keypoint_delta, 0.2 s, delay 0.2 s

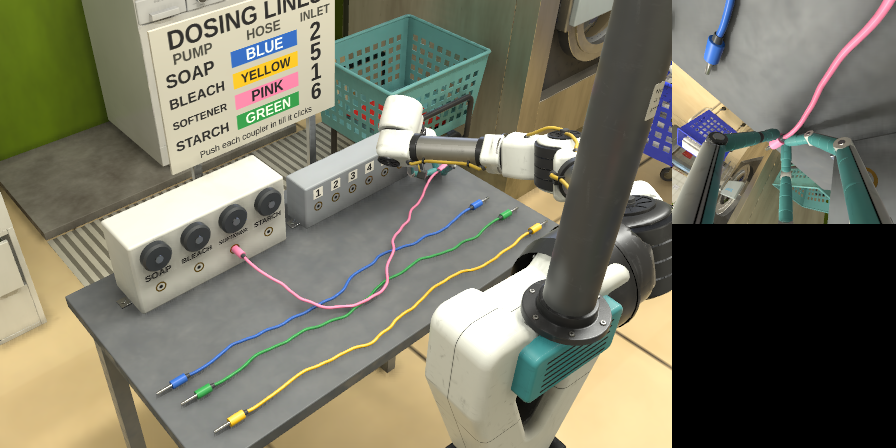R 246 1000 1429, 38 79 47, -84 8 54, 8, tips 0 -13 198, 1 7 195, -7 8 198. Base. Camera 1024, 0 63 78, 100 0 0

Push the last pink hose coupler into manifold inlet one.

R507479492505499496494500503t500521492i485485492m522483489 B500500500
